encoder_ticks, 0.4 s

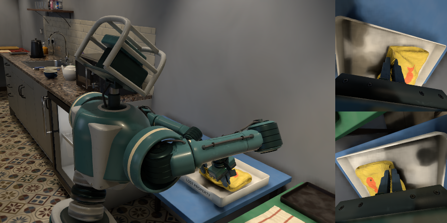R joints 104 26 -125 108 65 -56 4, 499 -100 850, 43 2 -90, -90 3 -43, 6. L joints 74 21 -88 101 -131 85 173, 499 34 849, 43 2 -90, 90 3 43, 6. Torso joints 355. Base. Camera -380 -802 1507, 58 75 -31, 80 -60 5
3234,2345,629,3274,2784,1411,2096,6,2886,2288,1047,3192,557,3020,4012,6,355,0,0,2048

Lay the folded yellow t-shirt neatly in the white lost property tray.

3220,2341,623,3274,2766,1413,2109,4,2869,2287,1046,3189,546,3015,4013,5,354,0,0,2048
